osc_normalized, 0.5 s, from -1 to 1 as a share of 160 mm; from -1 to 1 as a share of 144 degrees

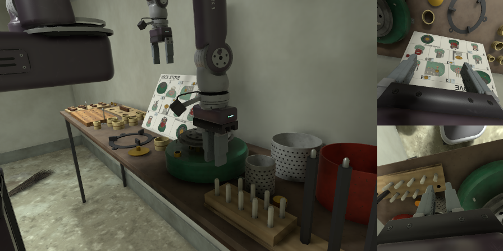R 310 -248 121, 0 0 -100, 0 100 0, 25. L 487 240 337, 0 -1 -100, 0 100 -1, 94. Base. Camera -36 -625 352, 57 77 -28, 80 -60 -6

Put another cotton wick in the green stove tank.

[-0.033, -0.045, -0.086, 0.000, 0.000, 0.000, 0.48, 0.001, 0.000, -0.001, 0.000, 0.000, 0.000, -1.00, 0.000, 0.000, 0.000]
